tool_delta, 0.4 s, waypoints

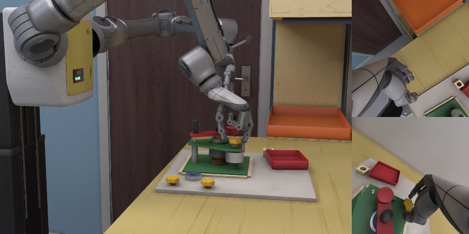R 165 297 1324, 2 100 -1, 94 -2 -33, 25, tips 14 21 134, 17 77 136, 7 48 70, -11 46 62. L 178 222 1681, -13 70 -70, -13 -71 -69, 34, tips 15 -26 134, 26 -76 136, 7 -75 135, -11 -43 72. Base. Camera 411, 0 18 98, 100 0 0

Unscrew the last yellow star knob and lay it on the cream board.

R501501501500498608505t499498500i499506499m500499510r500497508 L500499500500500500501t500500500i500501501m500500500r499500500 B500500500
